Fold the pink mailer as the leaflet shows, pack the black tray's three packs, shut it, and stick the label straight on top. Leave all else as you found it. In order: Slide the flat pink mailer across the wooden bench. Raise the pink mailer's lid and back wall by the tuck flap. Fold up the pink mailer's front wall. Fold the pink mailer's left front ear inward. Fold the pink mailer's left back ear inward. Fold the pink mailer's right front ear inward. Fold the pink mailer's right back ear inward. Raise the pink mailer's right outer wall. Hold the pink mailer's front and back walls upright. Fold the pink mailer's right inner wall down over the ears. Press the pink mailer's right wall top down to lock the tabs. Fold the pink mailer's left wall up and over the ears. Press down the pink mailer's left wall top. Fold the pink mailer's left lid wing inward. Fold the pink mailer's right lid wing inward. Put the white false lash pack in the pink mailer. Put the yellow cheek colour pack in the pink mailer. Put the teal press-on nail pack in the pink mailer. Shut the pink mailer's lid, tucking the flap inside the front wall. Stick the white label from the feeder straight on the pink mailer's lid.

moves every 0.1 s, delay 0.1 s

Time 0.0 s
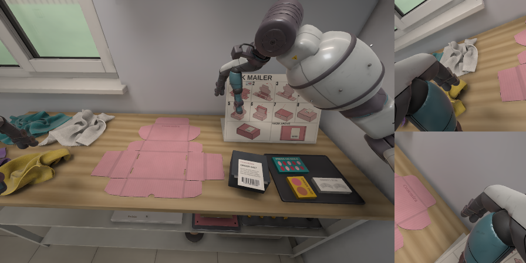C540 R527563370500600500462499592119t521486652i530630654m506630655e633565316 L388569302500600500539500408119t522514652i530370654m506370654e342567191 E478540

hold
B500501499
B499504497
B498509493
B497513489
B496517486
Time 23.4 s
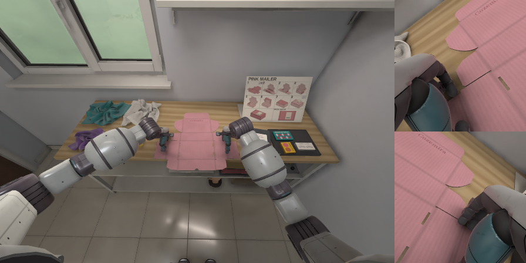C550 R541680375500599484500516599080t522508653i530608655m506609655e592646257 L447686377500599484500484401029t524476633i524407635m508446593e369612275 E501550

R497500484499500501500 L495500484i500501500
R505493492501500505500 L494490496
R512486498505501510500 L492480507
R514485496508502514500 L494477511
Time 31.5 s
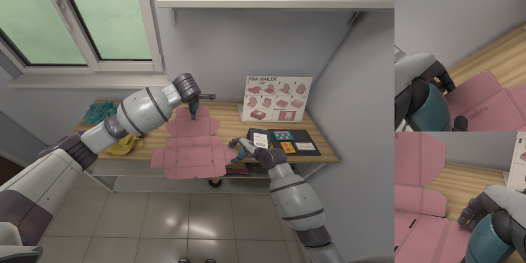C550 R549680362453588509503491600078t520509653i530608655m505609654e604648221 L492630389500600501504501400023t524470633i524407636m509445593e395603307 E501550

Rt495505500 L502502445513500501500t501494498m500500496e482515475
Rm499497500 L502509445512500501500t500494499i501507497m500500496e484517474
Rt495504500 L502514446512500501500t500496499m500500496e487518473
L502521447511500501500t500496500i501505499m500500496e489521472
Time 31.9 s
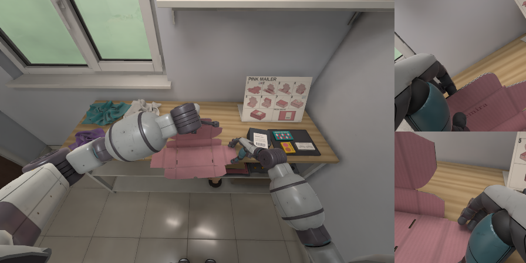C550 R549680362453588509503492600078t521510653i530608655m505608655e603648221 L493629366500598522504522402013t525463631i525415634m509445587e386609296 E501550

L501526449511500501500t500497499i500504499m500500496e491522470
Rt496503500 L501530453511500501500t500497500i500504500m500500497e492522469
L502532457511500501500t500496500i500504500m500499497e494521469
Rm500497500 L502533464509500501500i500504500e496519472
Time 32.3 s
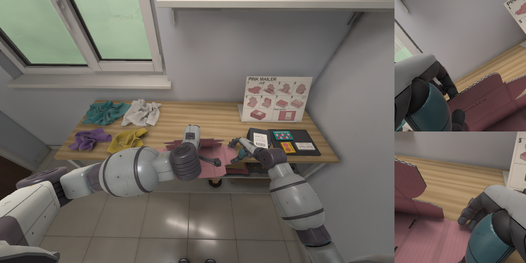C550 R549680362453588509503492600078t521510654i530608655m505608655e604648221 L494638345499592539504539408005t525458631i526420633m509445581e382618284 E501550

Rt496502500 L502532470508500501500t500496499i500504499m500499498e497516475
L502531475507500500500t500496499i500504499e498514477
Rt495502499 L501529479506500500500t500496499i500504499e498512480
L501520487t500496500i500504500
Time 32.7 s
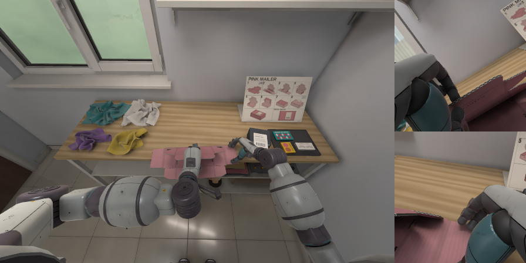C550 R549680362453588509503492600078t521509654i530608655m506608655e603648221 L495650332498586550504550414000t525454630i527424633m509444579e381625273 E501550

Rt495502499m499498499 L501509496501500501500t500497500i500503500
Rt495501500 Lt501496499i501504499
Lt501495499i501505499
Rm499499500
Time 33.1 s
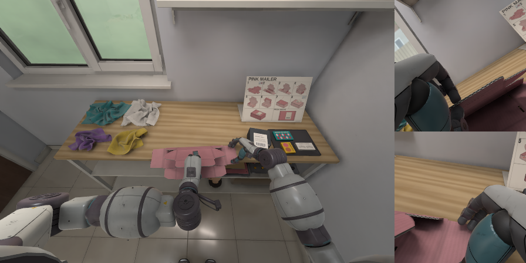C550 R549680362453588509503492600078t521509653i530608655m506607654e603648221 L495654328498585553504553416000t525452631i527426633m509444578e381627270 E501550

hold
Rm499499501 Lt500495498i500505498
Rt495500500m499499501 L501501501500500500500i501506498
hold
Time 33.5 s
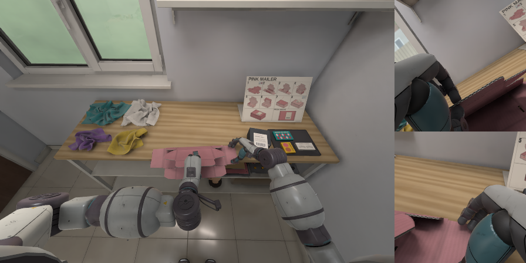C550 R550680362453588509503492600078t521509653i530608655m506608654e604648221 L495654328498585553503553416000t525451631i527426634m509444578e381627270 E501550

L500501501t501495498
Rm499500501
Rt495499500 Lt501496498i501505498
Lt500499499i500502499
Rm499501500 Lt500501500i500499500
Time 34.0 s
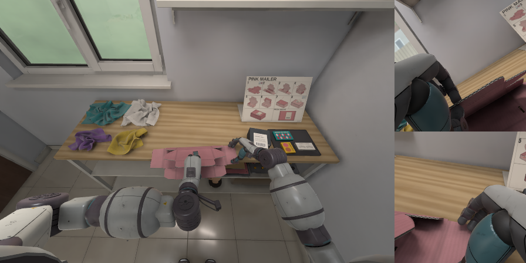C550 R549680362453588509503492600078t521509653i530608655m506607655e603648221 L495654328498584554504554416000t525451631i527427634m509444578e381627270 E501550

hold
Lt500501500i500499500
Rm499502500 Lt500501500i500499500
Rt496498499 Lt500503500i500497500
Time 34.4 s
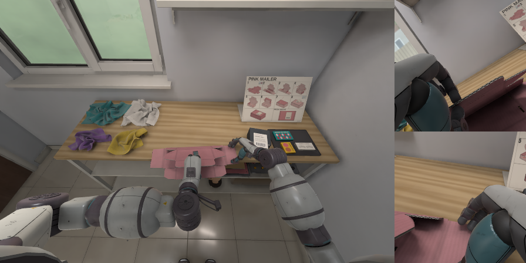C550 R549680362453588509503492600078t521509653i530608655m506607654e603648221 L495654328498584554504554416000t525453632i527425634m509444578e381627270 E501550

Lt500510501i499492500m500501504
Lt500513502i498487501m500502508
Rt495498500 Lt500515501i497484500m500502509
Rt495497500m499503501 Lt499513501i497487502m500500508
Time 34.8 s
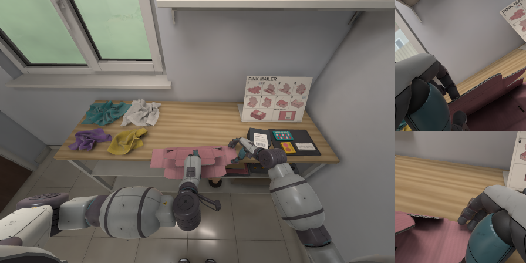C550 R549680362453588509503492600078t522509653i530608655m506607654e603648221 L495654328498584554504554416013t525463633i526414634m509446584e381627270 E501550

Rm500503501 Lt500510501i499494503m500499508
Lt500506500i500500501m500499509
Li500503499m500499506
Rt494496500 Li500502498m500499506
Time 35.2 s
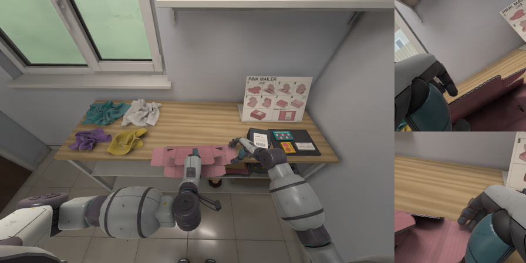C550 R550680362453588509504491600078t522509653i530608655m506608654e603648221 L495654328498584554504554416029t524475633i524406636m509446592e381627270 E501550

hold
Lm499499504
Rt493495500
Rt493495499 L501502502m499499502
Rt493494499 L501499496
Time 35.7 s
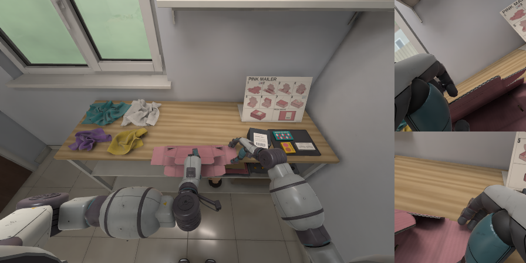C550 R550680362453588509504492600078t522509654i530608655m506609655e603648221 L495653328498584554504554416029t524476633i524408635m508446595e381627270 E501550

L502495487m500499501
L502489476m500500499e502504495
Rt492494499 L501483468m501501498e503506493
L501480464499500500500m501501497e505511486
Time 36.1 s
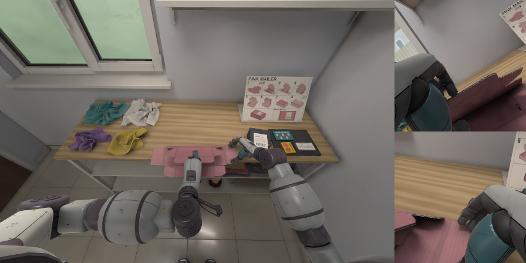C550 R550680362453588509504492600079t522508653i530608655m506608654e603648220 L495651322498584553503554416029t524476633i524407635m508445596e382628268 E501550

L501482465e507518474
L501488478m500500499e505515477
hold
hold
